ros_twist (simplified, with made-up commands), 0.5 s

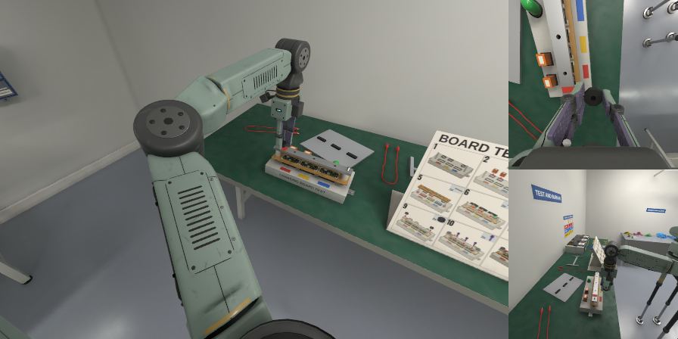R 778 165 172, -1 0 -100, -97 22 1, 29. Base. Head 23 41. Camera 234 33 533, 69 29 -66, 39 -92 0

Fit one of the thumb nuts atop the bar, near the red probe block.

twist: {linear: {x: 0.112, y: 0.049, z: -0.044}, angular: {x: 0.00, y: 0.00, z: 0.73}}
gripper: {position: 0.001}
cmd_vel: {linear: {x: 0.000, y: 0.000}, angular: {z: 0.000}}
head: {pan: 0.00, tilt: 0.00}
